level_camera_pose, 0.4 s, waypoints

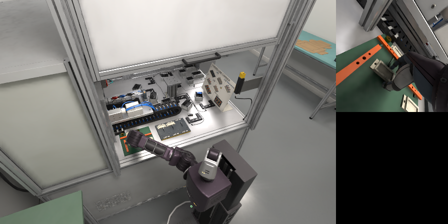R -276 1232 948, 8 100 4, -45 0 89, 27, tips 13 12 105, 12 66 105, 6 37 62, -9 34 55, -18 32 50. Base. Camera 1252, 0 69 72, 100 0 0
R431808487508600504455500589027t500500500i500500500m500500500r500500500l500500500 B500500500

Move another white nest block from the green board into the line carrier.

R431808487508600504455500589020t499505500i500495500m500500499
